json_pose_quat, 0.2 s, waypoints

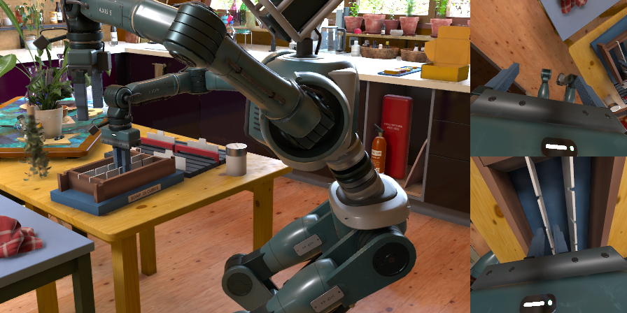R 509 -187 72, 0 -1 -100, 82 -57 0, 18. L 482 196 330, 0 0 -100, 0 -100 0, 110. Base. Camera 184 1298 564, 0 -96 -29, -100 0 0
{"right": {"position": [0.509, -0.187, 0.072], "rotation": [0.003, 0.887, 0.461, 0.000], "gripper": 0.018}, "left": {"position": [0.482, 0.196, 0.330], "rotation": [0.000, 1.000, 0.000, 0.000], "gripper": 0.110}, "base": [0.000, 0.000, 0.000]}

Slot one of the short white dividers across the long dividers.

{"right": {"position": [0.509, -0.187, 0.075]}}
